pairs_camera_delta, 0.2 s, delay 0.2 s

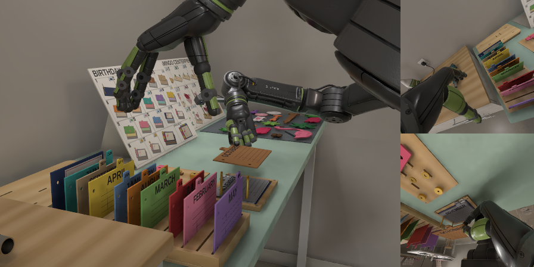R 91 29 1038, -4 35 -94, 18 92 34, 0, tips 15 41 123, 17 52 125, 7 45 63, -10 43 56, -22 42 51. L -39 -40 565, -2 97 23, 96 8 -27, 96, tips 15 12 123, 21 -106 124, 4 -106 125, -13 -107 122, -28 -104 102. Base. Camera 331, 2 -97 -23

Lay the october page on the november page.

R: position x=-2 y=+14 z=+0 rotation rx=+1.6 ry=+1.5 rz=-3.3 thumb thumb_x=+6 thumb_y=+23 thumb_z=-11 index index_x=+4 index_y=-24 index_z=-12 middle middle_x=+0 middle_y=+0 middle_z=+0 ring ring_x=+0 ring_y=+0 ring_z=+0 little little_x=+0 little_y=+0 little_z=+0 | L: position x=+0 y=+0 z=+0 | base forward=+0 left=+0 turn_left=+0.0
